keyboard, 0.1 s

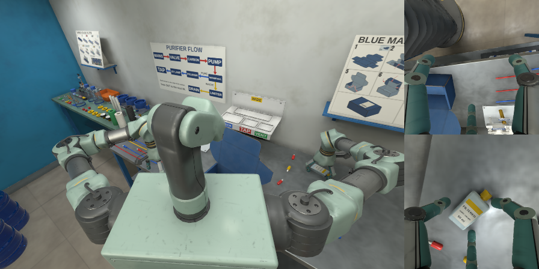R 562 763 656, 16 98 13, -63 20 -75, 86, tips 0 -52 146, 43 25 147, -45 26 146. L -227 619 588, 9 100 -1, -96 9 26, 142, tips 0 82 146, 71 -41 147, -71 -41 146. Base. Camera 784, -5 59 80, 100 8 0

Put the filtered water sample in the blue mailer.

R> x11 thumb 0 7 0 index -6 -2 -1 middle 8 -4 0
